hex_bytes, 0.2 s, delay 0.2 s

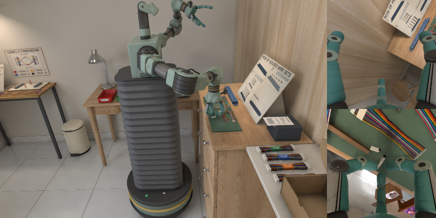R 229 615 1106, 0 100 0, 8 0 -100, 18, tips 0 -17 132, 14 8 132, -15 8 132. L 267 159 1645, 75 49 -44, -61 25 -75, 142, tips 0 82 147, 71 -41 147, -71 -41 147. Base. Camera 1588, -4 45 89, 100 9 0

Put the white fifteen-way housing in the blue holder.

7FE800812800800800DFC800800800800800800800800800800800800800800800000800800800800800800800800800800800800
